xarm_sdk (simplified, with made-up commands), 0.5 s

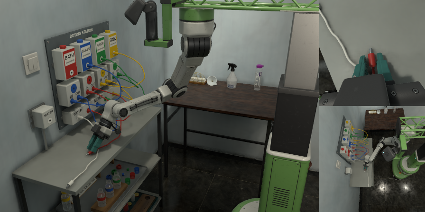R 785 185 26, 26 61 -75, 92 -39 0, 23. Base. Camera -61 1290 842, 37 -84 -40, -92 -39 -2
arm.set_servo_cartesian([785.3, 184.7, 26.4, 179.9, -41.6, 67.4])
arm.set_gripper_position(211)
base.move(0.0, 0.0, 0.0)

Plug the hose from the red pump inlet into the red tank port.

arm.set_servo_cartesian([786.5, 185.5, 19.4, 180.0, -41.8, 67.4])
arm.set_gripper_position(3)
base.move(0.1, 0.0, 0.0)
